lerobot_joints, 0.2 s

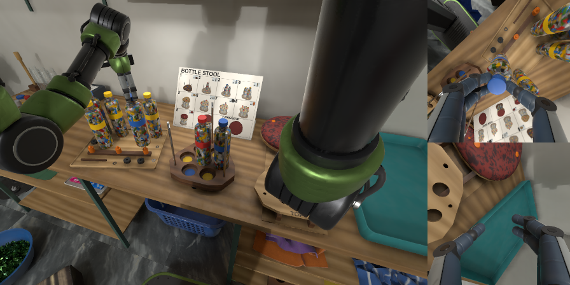R joints 30 9 94 0 -107 -1, 530 -482 217, 52 -30 -80, 69 -40 60, 45, tips 0 -32 146, 12 30 147, -12 30 147. L joints -2 2 116 -27 -89 -140, 504 257 291, -1 -1 -100, 71 71 -1, 20, tips 0 18 143, 12 -19 146, -12 -19 146. Torso joints 816. Base. Camera -35 -180 604, 74 18 -64, 24 -97 0
{"right_j1.pos": 30.3, "right_j2.pos": 9.3, "right_j3.pos": 94.5, "right_j4.pos": 0.0, "right_j5.pos": -106.6, "right_j6.pos": -0.6, "right_grip.pos": 36, "right_thumb_x.pos": 0.0, "right_thumb_y.pos": -32.0, "right_thumb_z.pos": 145.6, "right_index_x.pos": 11.5, "right_index_y.pos": 30.5, "right_index_z.pos": 146.5, "right_middle_x.pos": -11.5, "right_middle_y.pos": 30.5, "right_middle_z.pos": 146.5, "left_j1.pos": -1.6, "left_j2.pos": 2.5, "left_j3.pos": 116.2, "left_j4.pos": -27.1, "left_j5.pos": -89.2, "left_j6.pos": -140.2, "left_grip.pos": 16, "left_thumb_x.pos": 0.0, "left_thumb_y.pos": 17.9, "left_thumb_z.pos": 143.3, "left_index_x.pos": 11.5, "left_index_y.pos": -19.3, "left_index_z.pos": 146.1, "left_middle_x.pos": -11.5, "left_middle_y.pos": -18.8, "left_middle_z.pos": 146.1, "t1.pos": 816.2, "forward.pos": 0.0, "left.pos": 0.0, "turn_left.pos": 0.0}

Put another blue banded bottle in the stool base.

{"right_j1.pos": 30.3, "right_j2.pos": 9.4, "right_j3.pos": 94.3, "right_j4.pos": 0.0, "right_j5.pos": -106.5, "right_j6.pos": -0.5, "right_grip.pos": 36, "right_thumb_x.pos": 0.0, "right_thumb_y.pos": -31.7, "right_thumb_z.pos": 145.6, "right_index_x.pos": 11.5, "right_index_y.pos": 30.9, "right_index_z.pos": 146.6, "right_middle_x.pos": -11.5, "right_middle_y.pos": 30.9, "right_middle_z.pos": 146.6, "left_j1.pos": -8.8, "left_j2.pos": -3.8, "left_j3.pos": 122.9, "left_j4.pos": -27.2, "left_j5.pos": -90.3, "left_j6.pos": -140.0, "left_grip.pos": 4, "left_thumb_x.pos": 0.0, "left_thumb_y.pos": -10.1, "left_thumb_z.pos": 129.3, "left_index_x.pos": 11.5, "left_index_y.pos": 6.7, "left_index_z.pos": 134.1, "left_middle_x.pos": -11.5, "left_middle_y.pos": 7.1, "left_middle_z.pos": 134.1, "t1.pos": 816.3, "forward.pos": 0.0, "left.pos": 0.0, "turn_left.pos": 0.0}
